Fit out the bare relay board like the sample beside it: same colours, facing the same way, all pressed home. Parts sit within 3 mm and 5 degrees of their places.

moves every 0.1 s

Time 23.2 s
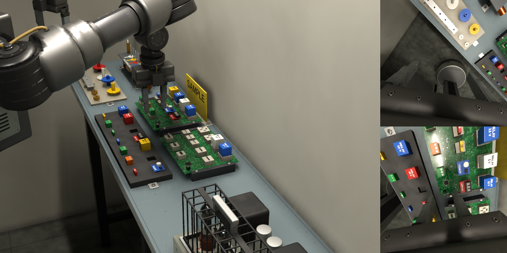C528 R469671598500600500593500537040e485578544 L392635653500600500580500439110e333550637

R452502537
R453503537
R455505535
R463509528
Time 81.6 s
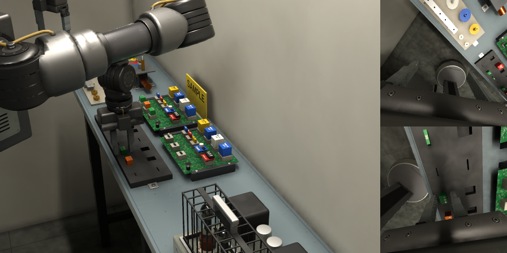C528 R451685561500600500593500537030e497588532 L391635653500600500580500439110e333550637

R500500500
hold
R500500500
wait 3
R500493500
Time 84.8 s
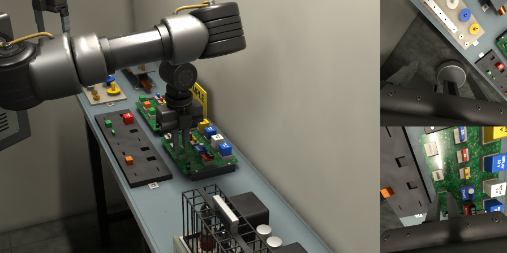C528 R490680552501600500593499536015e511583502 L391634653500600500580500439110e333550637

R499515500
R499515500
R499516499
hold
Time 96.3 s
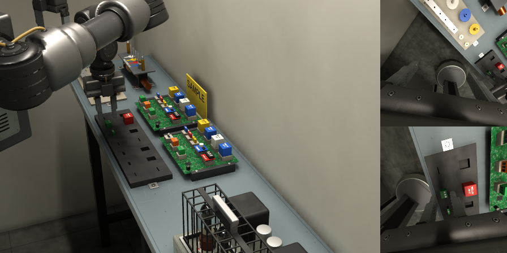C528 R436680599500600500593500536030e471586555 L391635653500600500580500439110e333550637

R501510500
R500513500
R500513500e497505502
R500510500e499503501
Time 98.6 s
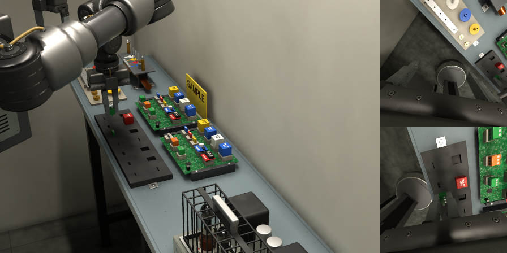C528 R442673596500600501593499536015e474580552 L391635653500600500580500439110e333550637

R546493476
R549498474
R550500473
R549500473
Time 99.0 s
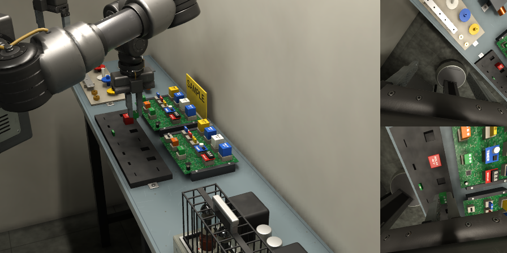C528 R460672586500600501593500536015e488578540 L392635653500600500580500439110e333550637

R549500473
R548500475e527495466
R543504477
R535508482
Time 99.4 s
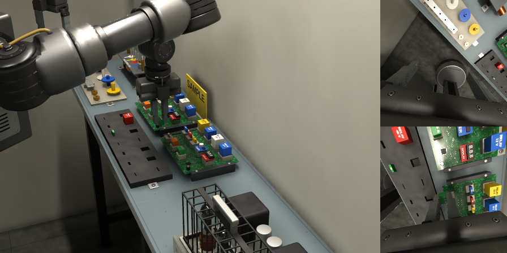C528 R477673576500600501593500536015e499577526 L392634653500600500580500439110e333550637

R521514489
R509515495
R501511499
hold
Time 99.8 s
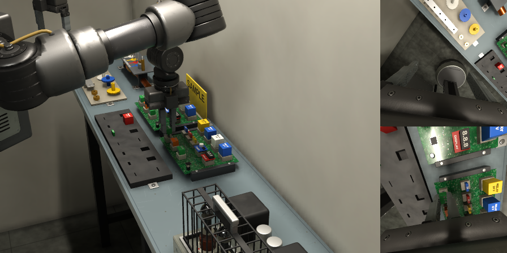C528 R481677574500600500593500536015e502581523 L391635653500600500580500439110e333550637

R500501500
hold
hold
R500501500
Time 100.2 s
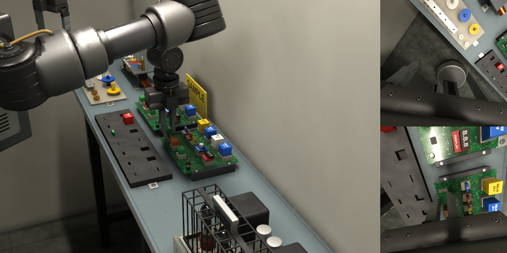C528 R481678574500600500593500536015e502581523 L391635653500600500580500439110e333550637

R500503500
R500504500
R500505499
R500506499
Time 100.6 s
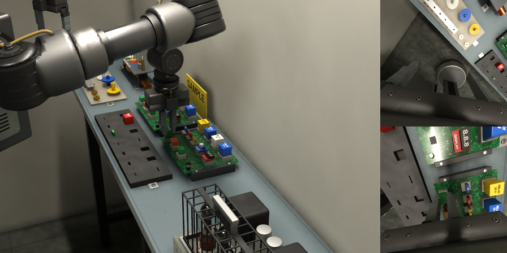C528 R481679574500600501593499536015e502582523 L391635653500600500580500439110e333550637

R500509499
R500511499
R500515499
R500518499
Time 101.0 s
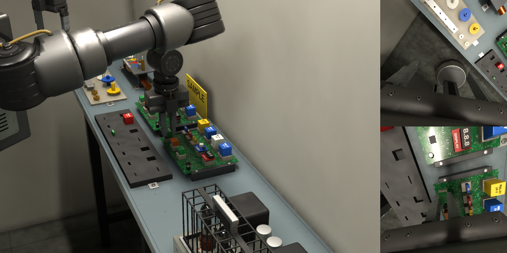C528 R481680574501600501593499536015e502582523 L391634653500600500580500439110e333550637

R500519500
R500516499
hold
R500511499
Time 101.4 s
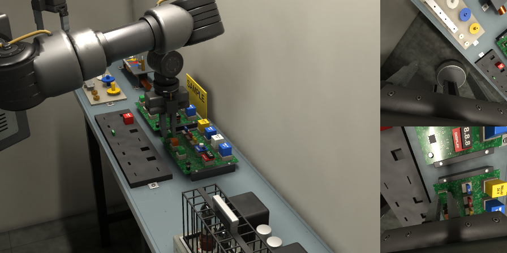C528 R481681574501600501593499536015e502583524 L391634652500600500580500439110e333550637

R500505499
R500502499
R500499499
R500498500
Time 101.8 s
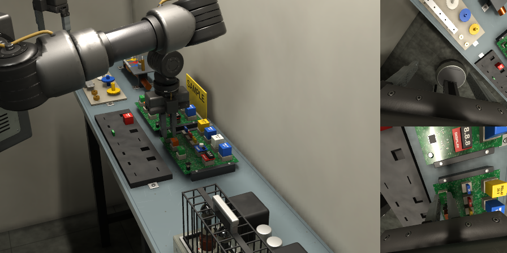C528 R481680574500600501593500536015e502583523 L391635653500600500580500439110e333550637

hold
hold
R499498500499499500510
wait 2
R499498500500500500500
hold
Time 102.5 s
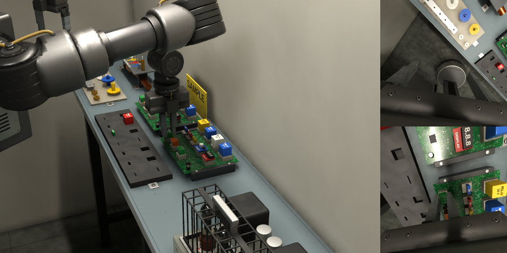C528 R481680574500600500593500537015e502583524 L392635653500600500580500439110e333550637

hold
hold
R500499499
R500497499
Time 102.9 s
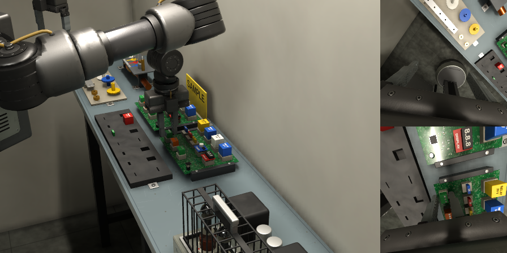C528 R481680574500600500593500537025e502583524 L391634653500600500580500439110e333550637

R501490499
R498478499
R494465497
R485457494
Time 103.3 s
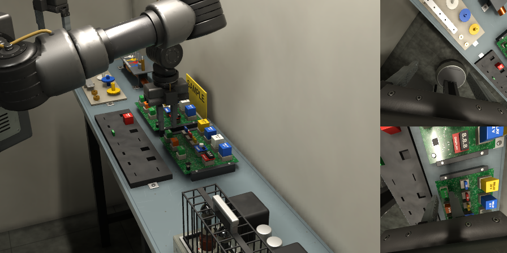C528 R481672574500600500593500537025e502578522 L392635653500600500580500439110e333550637

R476457489e496468494
R468461486e492464497
R465466484e488462499
R468472485e489470500
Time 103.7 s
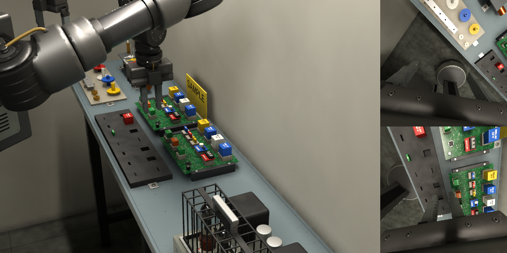C528 R470657569500600501593499537025e499564521 L391634653500600500580500439110e333550637

R477480489e493481499
R486488494
hold
hold
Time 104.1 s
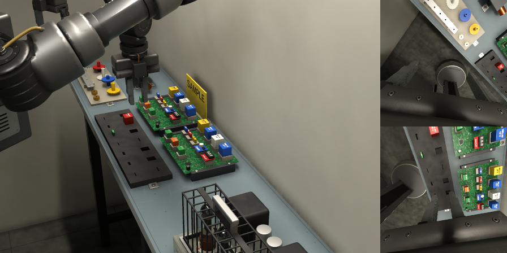C528 R463651566500600500593500537025e497559521 L391635653500600500580500439110e333550637

R500500500
hold
hold
hold
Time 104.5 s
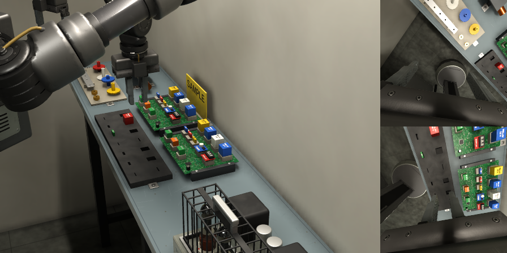C528 R463651566500600500593500537025e497559521 L391635653500600500580500439110e333550637

hold
hold
hold
hold
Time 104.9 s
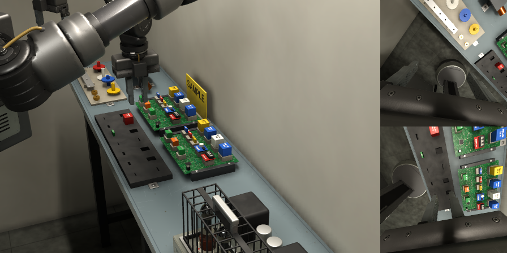C528 R463651566500600500593500537025e497559521 L391635653500600500580500439110e333550637

done
